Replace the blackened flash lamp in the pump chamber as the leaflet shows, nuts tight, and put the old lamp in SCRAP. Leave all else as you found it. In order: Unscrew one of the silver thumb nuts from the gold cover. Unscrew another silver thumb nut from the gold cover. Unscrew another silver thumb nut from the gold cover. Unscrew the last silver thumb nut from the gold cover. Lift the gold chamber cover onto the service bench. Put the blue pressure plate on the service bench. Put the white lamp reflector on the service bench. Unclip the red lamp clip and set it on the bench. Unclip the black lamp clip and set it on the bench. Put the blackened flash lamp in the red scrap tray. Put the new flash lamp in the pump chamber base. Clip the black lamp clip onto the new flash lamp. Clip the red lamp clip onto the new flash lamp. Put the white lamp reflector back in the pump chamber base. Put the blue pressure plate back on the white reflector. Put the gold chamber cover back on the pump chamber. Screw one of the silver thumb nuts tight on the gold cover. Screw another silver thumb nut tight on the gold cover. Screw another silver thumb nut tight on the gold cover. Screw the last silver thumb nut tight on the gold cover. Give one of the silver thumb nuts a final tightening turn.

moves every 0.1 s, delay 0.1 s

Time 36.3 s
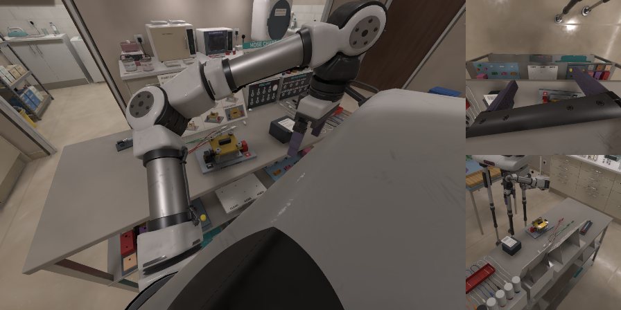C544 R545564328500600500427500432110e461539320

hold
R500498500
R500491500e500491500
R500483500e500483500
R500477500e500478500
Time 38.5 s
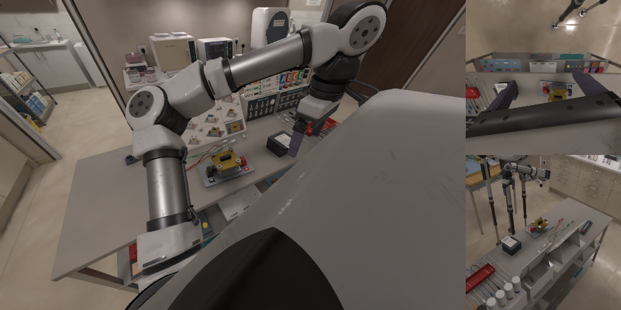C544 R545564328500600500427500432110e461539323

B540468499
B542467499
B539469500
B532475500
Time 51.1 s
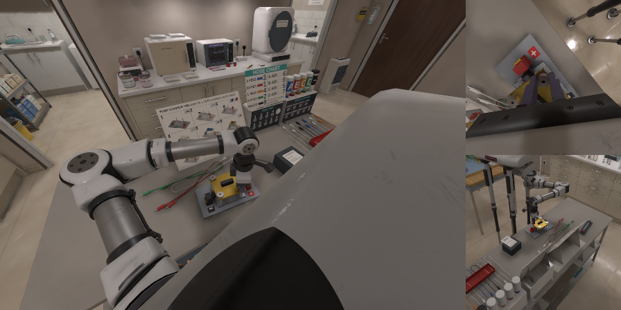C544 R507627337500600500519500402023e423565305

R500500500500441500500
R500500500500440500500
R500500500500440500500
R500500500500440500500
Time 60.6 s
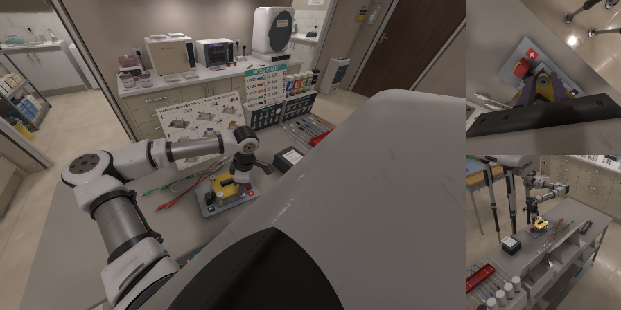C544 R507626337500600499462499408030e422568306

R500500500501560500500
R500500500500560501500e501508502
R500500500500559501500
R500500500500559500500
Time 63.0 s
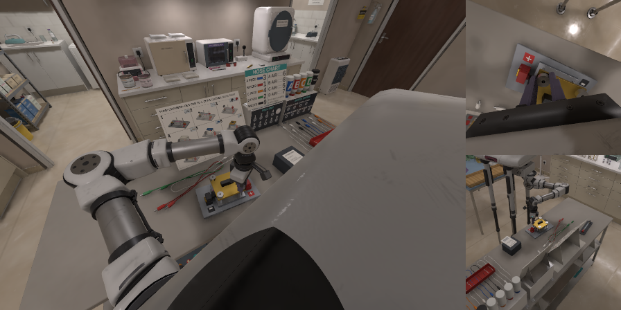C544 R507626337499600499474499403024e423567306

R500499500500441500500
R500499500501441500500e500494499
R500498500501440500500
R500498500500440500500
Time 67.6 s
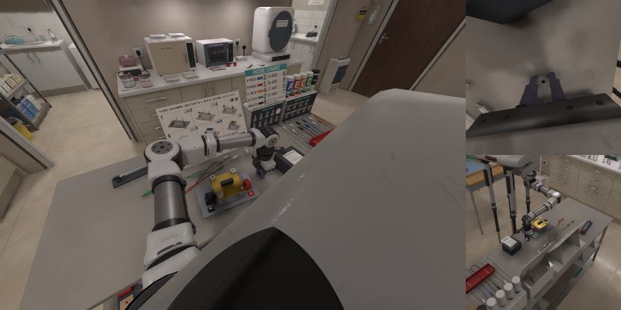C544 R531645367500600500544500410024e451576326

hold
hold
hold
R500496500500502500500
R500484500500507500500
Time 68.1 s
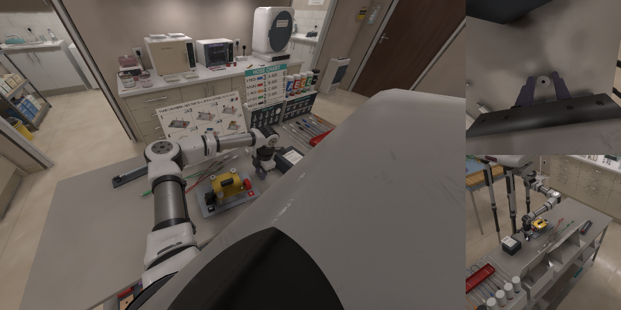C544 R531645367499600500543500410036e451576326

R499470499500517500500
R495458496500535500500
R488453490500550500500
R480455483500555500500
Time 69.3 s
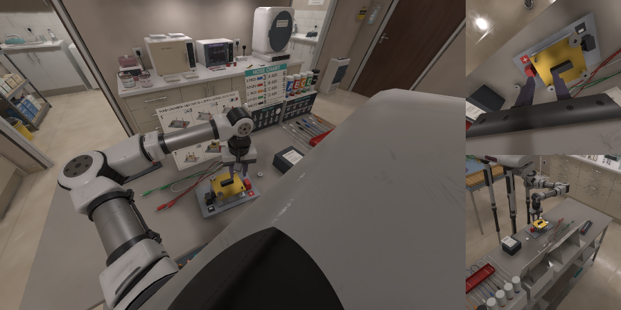C544 R497615337500600500401500514036e416569298

R470503472499544500500e474501463
R479508481500535501500
R488510490500525501500
R495507496499513500500
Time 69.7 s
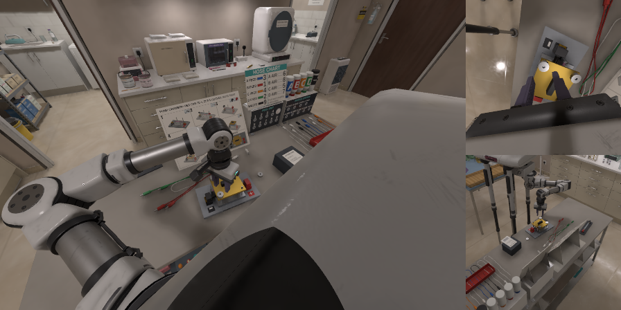C544 R488617328500600500420500560036e408572287

hold
hold
R500508500500507500500
R500515499500513500500
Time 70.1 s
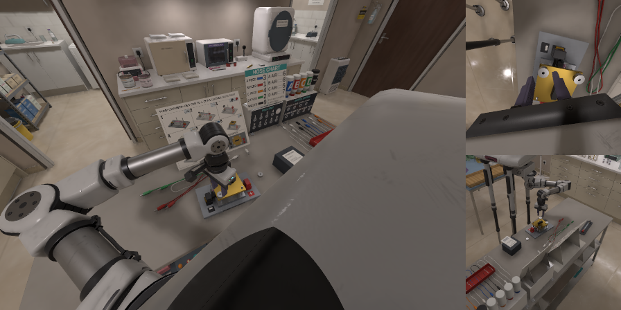C544 R487619328500600499428500569036e407574286

R500516499500510500500
R500514500500505500500
R501512500
R501509500
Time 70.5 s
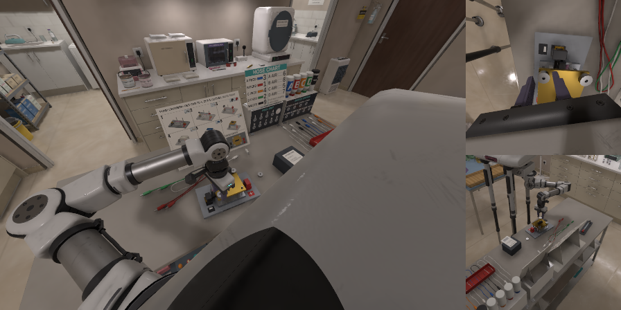C544 R487625327500600499435501576036e407577286

R500505500
hold
hold
hold
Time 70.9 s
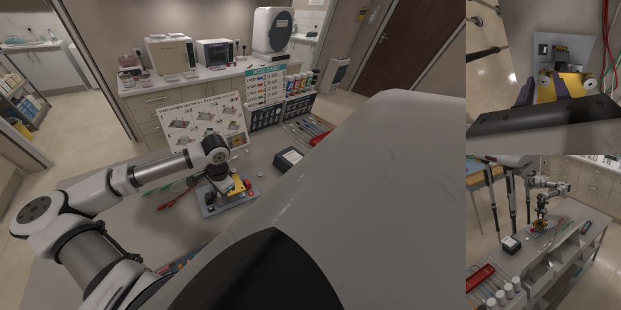C544 R487627327500600499435501576036e407578286

R500500500501500500476
hold
hold
hold
hold
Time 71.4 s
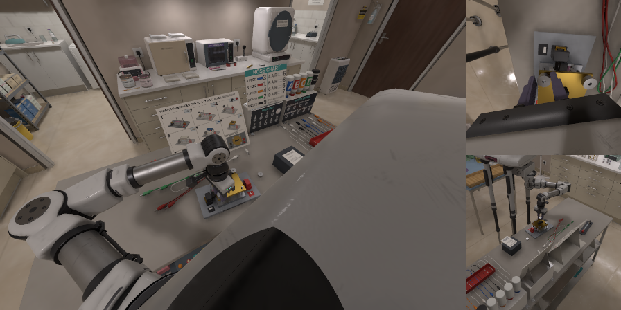C544 R487627328500600500435500576023e407578285

hold
R501500500499489500500
R501500500499469500500
R500500499500453500500
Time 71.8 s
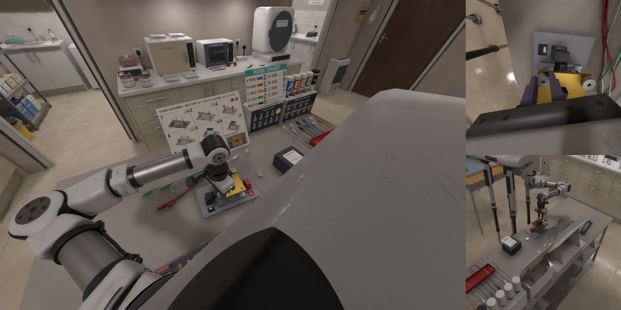C544 R487627328500600500420500560022e407577286

R500500499500444500500
R500500499500441500500
R501500499500440500500e499496500
R501500499500440499500
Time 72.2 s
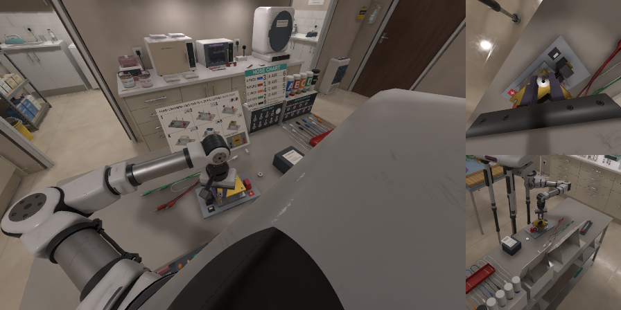C544 R487627328499600500402499478022e407574285

R501500499500441499500
R501500499500441499500
R501500499500440499500
R501500499500440499500
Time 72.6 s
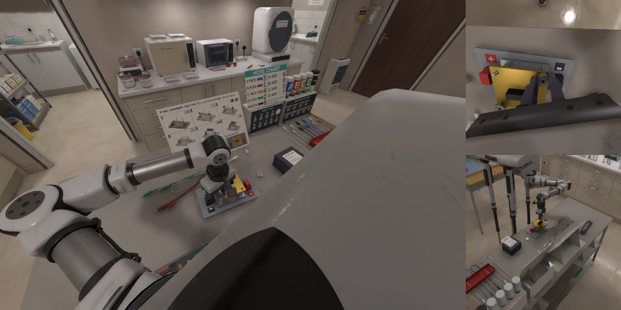C544 R487627328499600500456499410022e407571285

R501500499500440499500
R501500499500440499500
R501500499501440499500
R501500500501441499500
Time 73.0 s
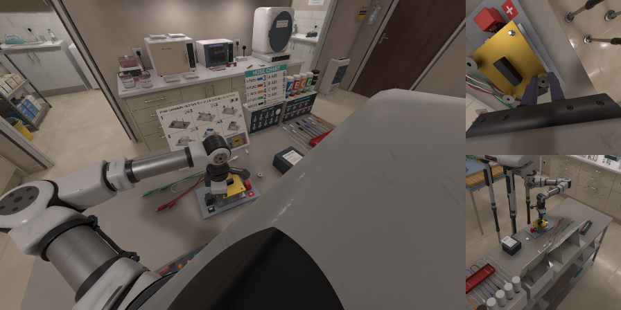C544 R487627328499600499532500405022e407567285

R501500500501441499500
R501500500500440499500
R501500499500440499500
R501500499500440499500
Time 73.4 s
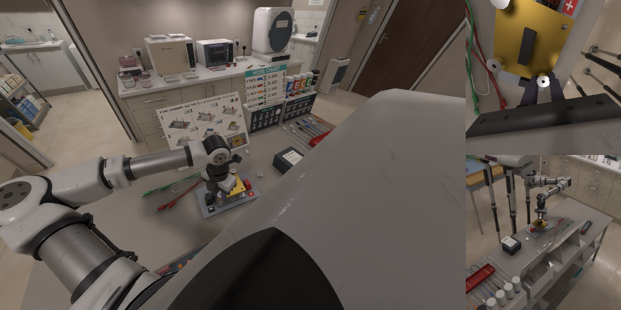C544 R487627328499600499594500466022e408563284

R501500499500440500500
R501500500500440500500
R501500500500440499500
R500500499500440500500
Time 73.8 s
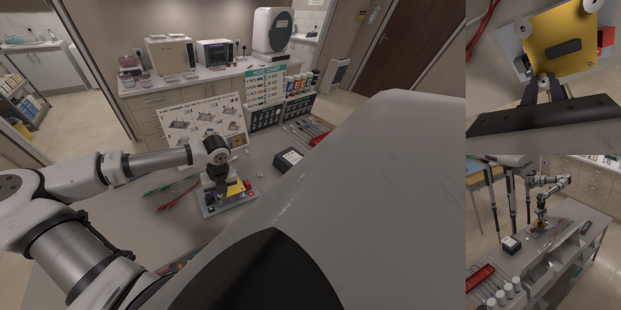C544 R487627328499600499585501552022e409557284

R500500499500441500500
R500500499500441500500
R500500499500440500500
R500500499501453500500
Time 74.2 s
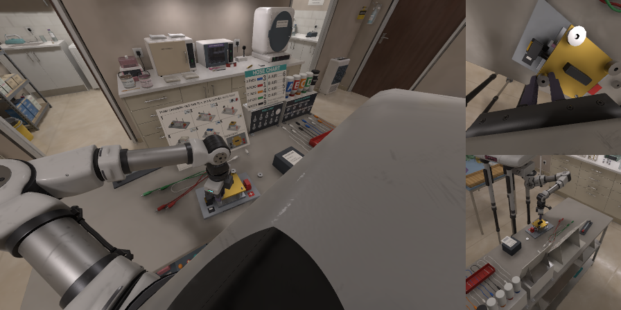C544 R487627328499600499501501600022e411550283

R500500499501477500500
hold
hold
R500500500500500500500
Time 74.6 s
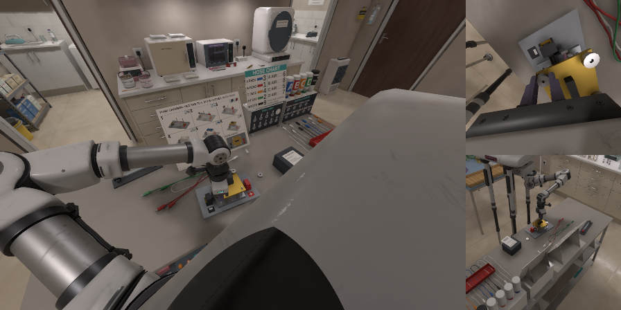C544 R487627328499600500481500598022e411548283

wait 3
R500500499500501500510
R500500499500504500508
R500500499500514500500
R500500499500526500500
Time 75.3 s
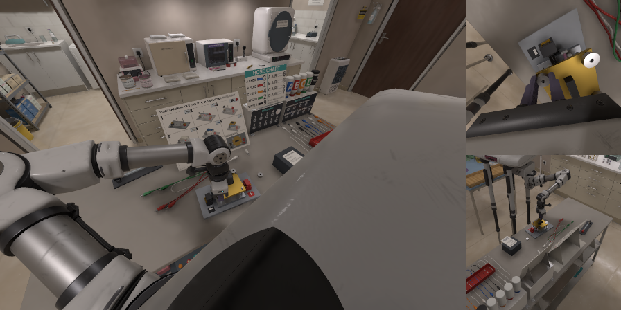C544 R487627327499600500490500599032e411548283

R500500500500541500500
R500500501500553500500
R500500500500558500500e496517502
R500500500500559500500
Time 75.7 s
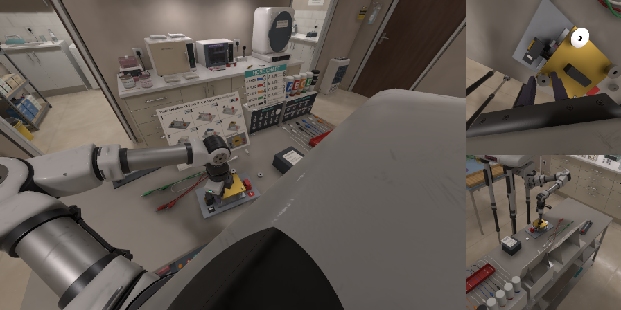C544 R487627328500600500558500581030e409554283

R500500500500560500500
R500500500500560500500
R500500500500560501500e497514502
R500500500500559500500
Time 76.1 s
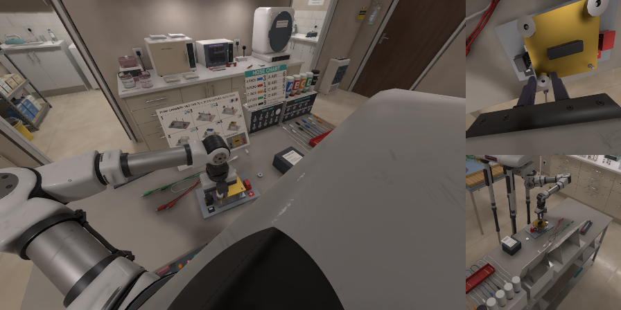C544 R487627328500600500599500516030e408560284

R500500500500559500500
R500500500500560500500
R500500500500560500500
R500500500500560500500e500512502
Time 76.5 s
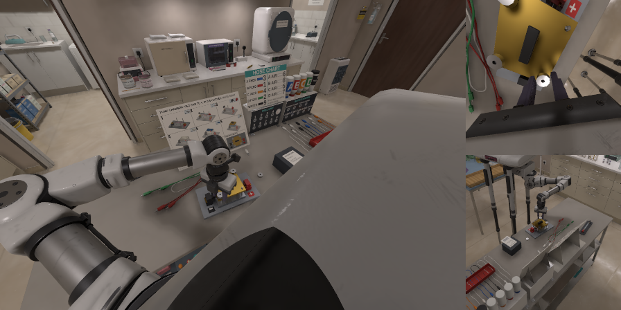C544 R487627328500600500566500425030e407564284

R500500500500560501500
R500500500500560500500
R500500500500559500500
R500500501500559500500e499511501
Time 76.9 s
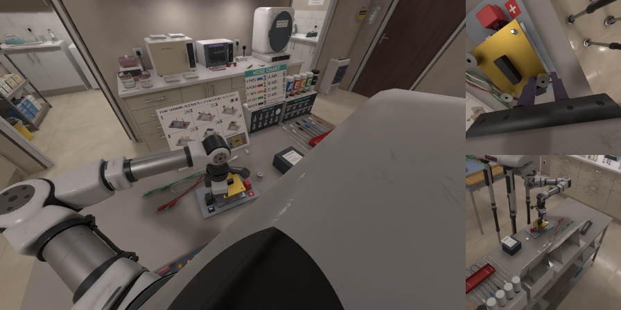C544 R487627327500600500483500401030e407568285

R500500500500560500500
R500501500500560501500
R500500500500560501500
R501500500500556500500
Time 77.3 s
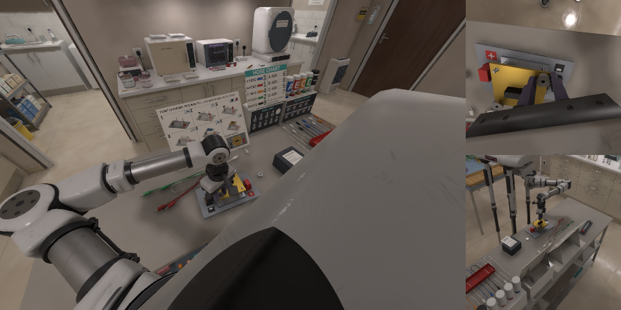C544 R487627328499600500412499452030e407572285

R500500500500535500500
hold
hold
R500500500500500500500
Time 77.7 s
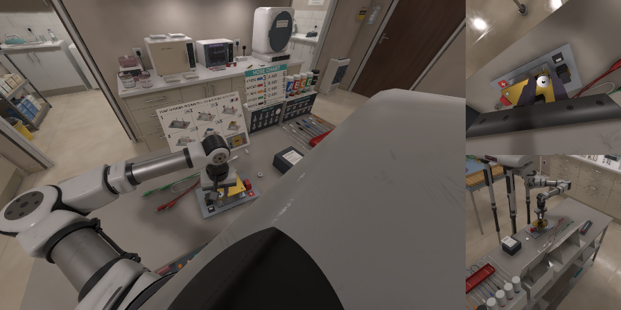C544 R487627328500600500402500481030e407573285

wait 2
R500500500500499500488
R500500500500497500500e501502501
R500500500500487500500e501501501
R500500500500475500500
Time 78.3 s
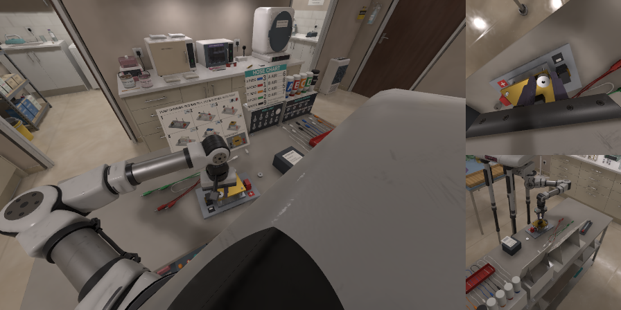C544 R487627328499600500404499473023e407573285

R500500500500459500500
R500500500500447500500
R500500500500442499500
R500500500500440499500
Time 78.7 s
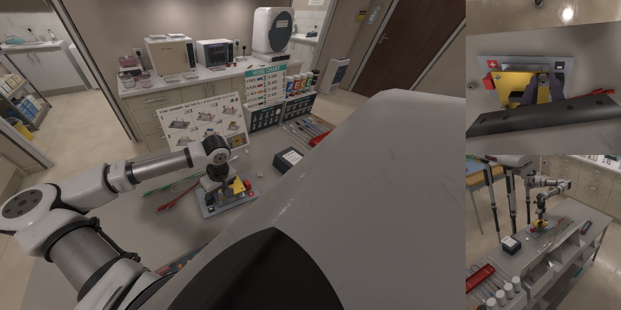C544 R487627328499600500437499423022e407570285

R500500500500440500500e499495499
R500500500500440500500
R500500500500440500500
R500500499500440500500
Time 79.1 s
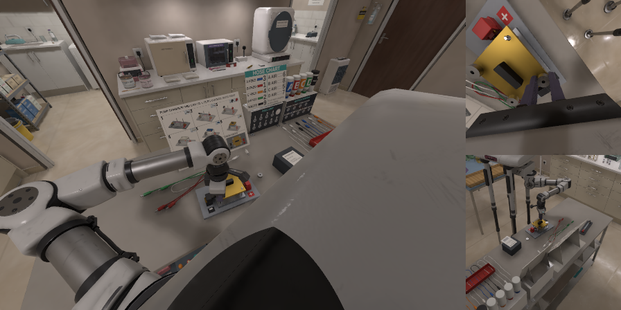C544 R487627328500600499532500405022e407567285

R500500499500440500500
R500500499500440500500
R500500499500441500500
R500500499500441500500
